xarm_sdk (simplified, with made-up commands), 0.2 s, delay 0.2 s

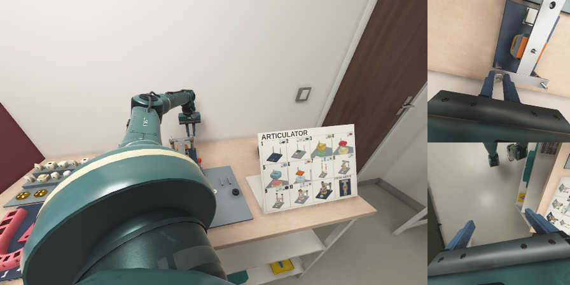R 389 -148 372, 0 0 -100, 0 100 0, 110. L 318 748 124, 0 0 -100, -94 33 0, 20. Base. Head 60 32. Camera 74 77 511, 42 73 -53, 86 -50 0
right.set_servo_cartesian([389.3, -148.0, 372.0, 180.0, 0.0, -180.0])
right.set_gripper_position(850)
left.set_servo_cartesian([317.7, 747.8, 123.6, -179.8, 0.0, -109.1])
left.set_gripper_position(152)
base.move(0.0, 0.0, 0.0)
head.move(59.8, 32.3)

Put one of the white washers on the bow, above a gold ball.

right.set_servo_cartesian([389.4, -147.9, 372.0, 180.0, 0.0, -180.0])
left.set_servo_cartesian([317.8, 747.9, 113.8, -179.7, 0.0, -109.1])
left.set_gripper_position(114)
base.move(-0.2, 0.1, 0.0)
head.move(59.7, 32.3)
